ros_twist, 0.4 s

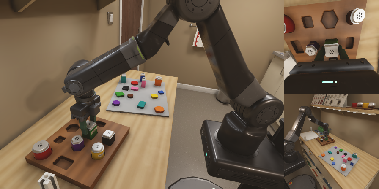R 646 116 68, 0 0 -100, -15 -99 0, 43. Camera 384 537 497, 13 -86 -50, -98 -20 8

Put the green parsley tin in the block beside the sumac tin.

twist: {linear: {x: -0.001, y: 0.000, z: -0.027}, angular: {x: 0.00, y: 0.00, z: 0.00}}
gripper: {position: 0.032}
